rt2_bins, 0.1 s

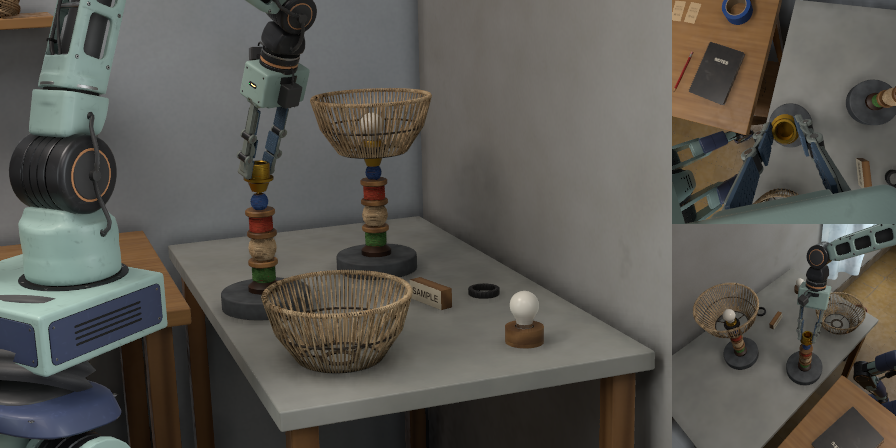R 489 41 1000, 7 36 -93, 98 -18 0, 38. Base. Camera -962 -1171 1350, 79 57 -24, 58 -81 -4

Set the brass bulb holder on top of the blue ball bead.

0 128 128 128 128 128 128 203 128 128 128
